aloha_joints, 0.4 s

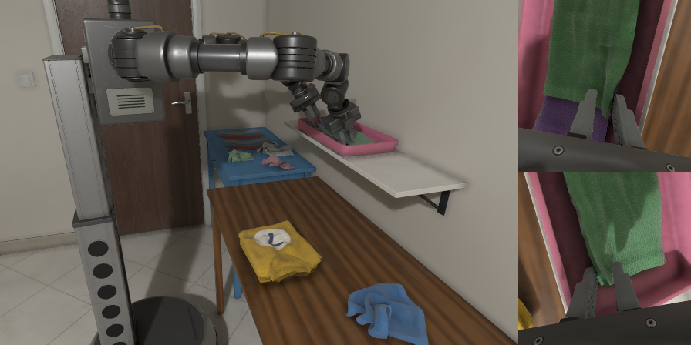R joints 91 36 -99 79 -52 -7 43, 714 -258 371, 47 22 -85, 88 -8 47, 20. L joints 91 -1 -99 53 -54 -5 46, 726 -39 381, 43 -30 -85, -88 8 -47, 20. Torso joints 922. Base. Camera 27 -1169 699, 35 86 -38, 93 -37 1
[1.587, -0.021, -1.724, 0.932, -0.936, -0.088, 0.805, 0.19, 1.589, 0.632, -1.730, 1.374, -0.904, -0.123, 0.747, 0.18, 0.922, 0.000, 0.000, 0.000]

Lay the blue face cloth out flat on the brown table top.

[1.631, -0.036, -1.700, 0.891, -1.021, -0.008, 0.809, 0.19, 1.645, 0.620, -1.712, 1.354, -1.008, -0.048, 0.781, 0.18, 0.922, 0.000, 0.000, 0.000]
